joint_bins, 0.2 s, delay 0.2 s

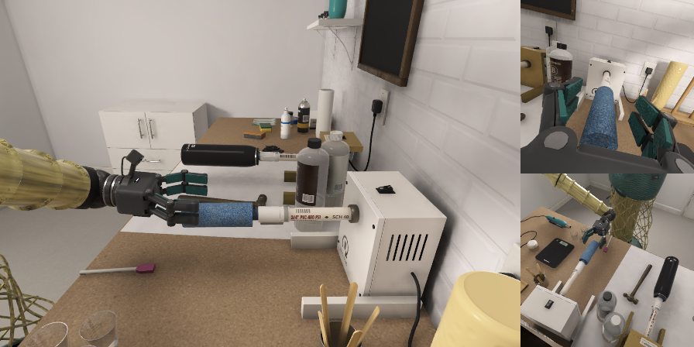R joints 130 78 11 139 -16 97 127, 571 -534 214, 77 -63 -11, -64 -77 -7, 86. Torso joints 751. Camera 347 -1000 504, 58 70 -43, 77 -64 -1

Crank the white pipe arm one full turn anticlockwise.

110 121 134 124 121 138 142 197 127
